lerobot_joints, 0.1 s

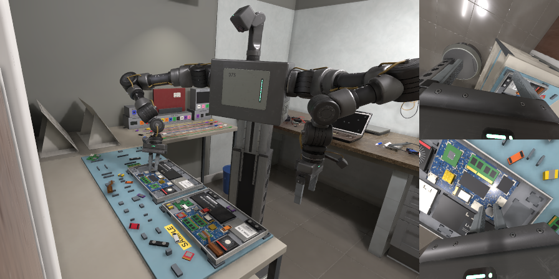R joints 68 72 -113 133 -36 -42 -72, 342 -359 49, 32 11 -94, 34 -94 0, 18. L joints 106 51 -125 129 -66 -6 -122, 397 338 159, 0 0 -100, 97 -26 0, 110. Torso joints 822. Base. Camera 1182 363 570, -85 -42 -32, -46 89 5
{"right_j1.pos": 67.7, "right_j2.pos": 72.4, "right_j3.pos": -112.7, "right_j4.pos": 132.6, "right_j5.pos": -36.0, "right_j6.pos": -42.2, "right_j7.pos": -72.0, "right_grip.pos": 17, "left_j1.pos": 106.0, "left_j2.pos": 51.1, "left_j3.pos": -124.9, "left_j4.pos": 128.7, "left_j5.pos": -66.1, "left_j6.pos": -5.8, "left_j7.pos": -121.6, "left_grip.pos": 100, "t1.pos": 821.6, "forward.pos": 0.0, "left.pos": 0.0, "turn_left.pos": 0.0}

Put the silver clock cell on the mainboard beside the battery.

{"right_j1.pos": 67.0, "right_j2.pos": 72.2, "right_j3.pos": -112.7, "right_j4.pos": 131.9, "right_j5.pos": -35.1, "right_j6.pos": -42.2, "right_j7.pos": -72.8, "right_grip.pos": 8, "left_j1.pos": 106.0, "left_j2.pos": 51.0, "left_j3.pos": -124.9, "left_j4.pos": 128.8, "left_j5.pos": -66.1, "left_j6.pos": -5.8, "left_j7.pos": -121.6, "left_grip.pos": 100, "t1.pos": 821.6, "forward.pos": 0.1, "left.pos": 0.0, "turn_left.pos": 0.0}
